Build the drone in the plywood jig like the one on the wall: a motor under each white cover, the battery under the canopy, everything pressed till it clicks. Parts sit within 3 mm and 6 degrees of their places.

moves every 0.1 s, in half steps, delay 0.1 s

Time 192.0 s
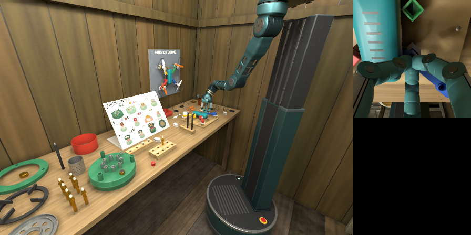C523 R567625569499600500594501535000t500493652i506504652m494504652e602549516

hold
R500516500t500508496i490494494m511493494
R499496497t500500498i498499497m502499497
R498472484498498499500t500490499i508505499m492505499
R497450463500494500500t500487500i511506500m489506500
R498450433502490501500
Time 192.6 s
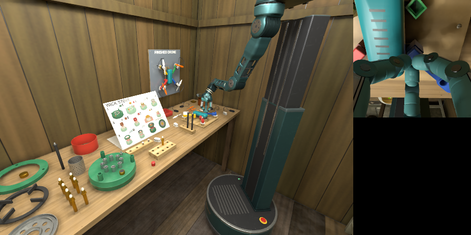C523 R566619566500600499593500537011t500485652i512507651m489507651e603553510

R495460412502486501500t500495501
R493470412500484500500
R493476424498486499500
R493482441498488499500
R495488457498490499500
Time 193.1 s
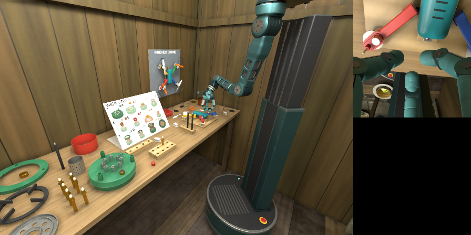C523 R565611545500600500587500549023t500480653i517510652m483510653e607558493

R499494476498494499500
hold
R501500498
hold
B500500499
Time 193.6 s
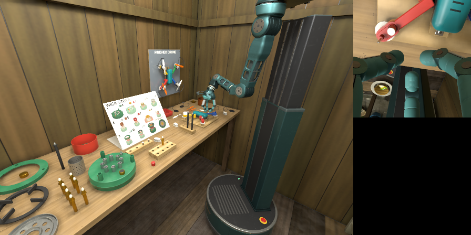C523 R565610542500600500586500551023t500480653i517510652m483510653e608558491

B500500490
B500500473
R502500501 B500500455
R501500503 B500500444
B500500443
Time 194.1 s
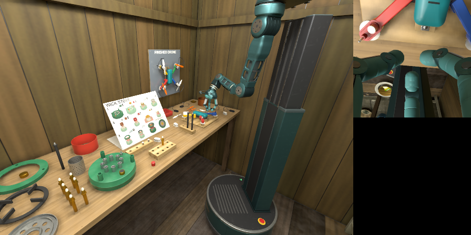C523 R573610550500600500592500540023t500480653i517510652m483510653e609558495

B501500450
B501500463
B501500480
B505500491
R498500498 B514500486
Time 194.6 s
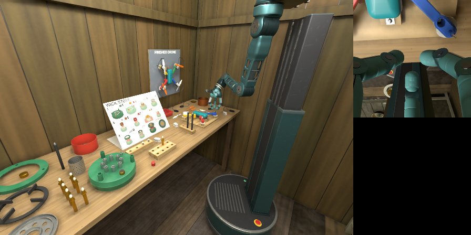C523 R581610557500600499596500529023t500480653i517510652m483510653e611558498

B525499468
R494502501 B536498447
B546497434
R496502504 B553496426
B558495420
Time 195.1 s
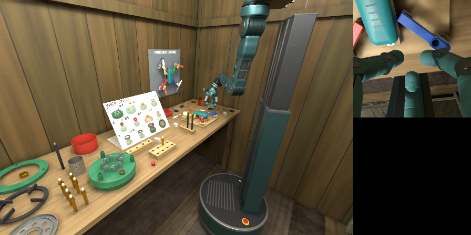C523 R574610568500600500599500514023t500480653i517510652m483510653e594558505

B561494418
B561493419
B558494425
B553494434
B546495444
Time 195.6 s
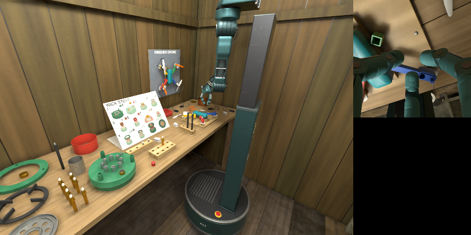C523 R570610590500600499599500485023t500480653i517510652m483510653e572558524

B537496456
B526497472
B515497486
R503498497
hold
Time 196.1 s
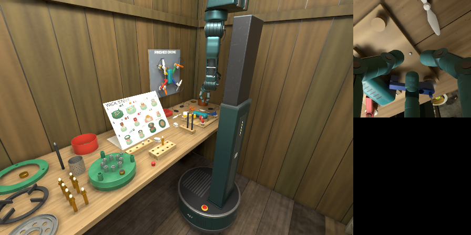C523 R569610599500600499597500475023t500480653i517510652m483510653e564558533

hold
hold
hold
hold
hold
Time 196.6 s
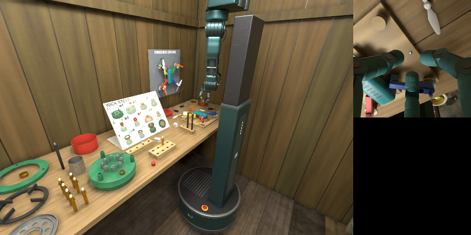C523 R570610599500600499597500475023t500480653i517510652m483510653e565558533

R499500498
hold
hold
R493480499 B500500500
R484458498500498500500
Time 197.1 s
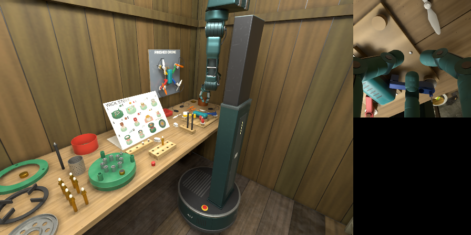C523 R569608599500600500597500475023t500480653i517510652m483510653e564558533

R464446494500494500500
R446442487500490500500
R424444477507486501500
R408448469513482501500
R396458458510478502500
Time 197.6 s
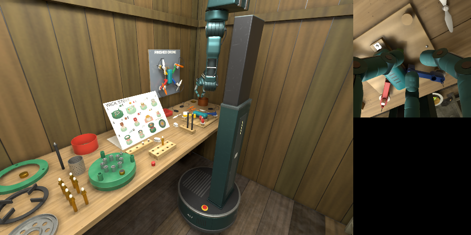C523 R552593594500600505599501486023t500480653i517510652m483510653e561559528

R393470451501478502500
R395484446491476500500
R397494440487476499500
R397500434491476500500
R399502429496474500500
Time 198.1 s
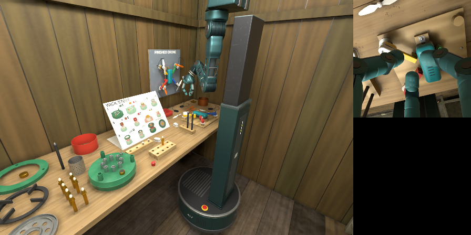C523 R524589578501600500600499508023t500480653i517510652m483510653e558559522

R402500425498474501500
R403500423499474503500
R404502422499474503500
R406502421499476503500
R410502419499478503500
